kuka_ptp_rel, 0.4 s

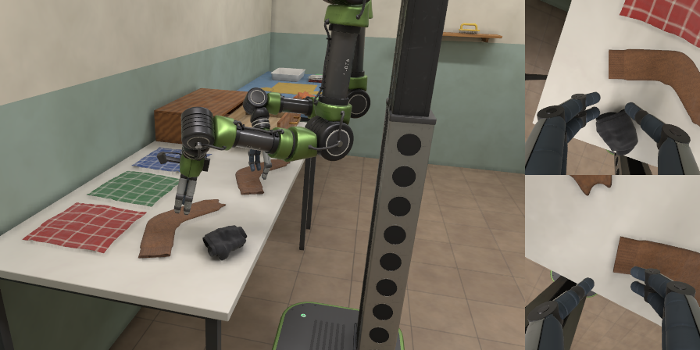R joints -23 -11 108 36 -104 82, 331 -57 94, 5 -5 -100, 62 -78 7, 50, tips 0 -34 146, 12 33 147, -12 33 147. L joints 36 -3 108 43 -105 77, 434 371 151, 20 6 -98, 26 -97 0, 34, tips 0 26 145, 12 -25 147, -12 -25 147. Torso joints 751. Base. Camera 30 1328 642, 19 -91 -37, -98 -22 3

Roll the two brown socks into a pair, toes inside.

R: PTP_REL {A1 -0.09, A2 0.15, A3 -0.16, A4 -0.01, A5 0.02, A6 0.10}
R: GRIP(50.7)
L: PTP_REL {A1 0.05, A2 0.15, A3 -0.26, A4 0.01, A5 0.01, A6 -0.06}
L: GRIP(34.0)
SET_base({forward 1.2, left -55.2, turn_left 0.10})
